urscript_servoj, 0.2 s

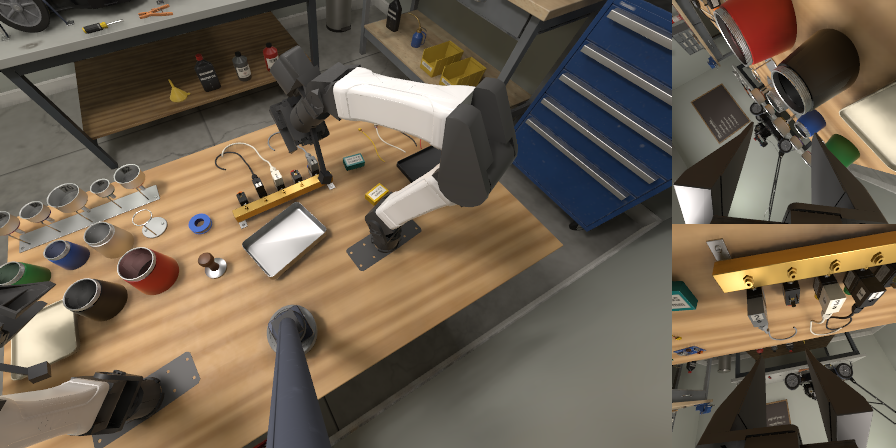R joints 15 -23 128 37 98 14, 343 -238 946, 63 3 -77, 1 100 5, 53. L joints -48 -12 133 47 27 -29, 302 356 931, 72 -53 -45, 13 74 -66, 75. Camera -107 -36 1446, 39 -26 -88, -56 -83 0
servoj([0.2584, -0.3967, 2.2270, 0.6378, 1.7049, 0.2399]) # right
rq_move(75) # right
servoj([-0.8305, -0.2022, 2.3220, 0.8163, 0.4796, -0.5011]) # left
rq_move(0) # left

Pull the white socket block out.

servoj([0.3127, -0.2641, 2.0838, 0.7908, 1.7182, 0.3234]) # right
rq_move(88) # right
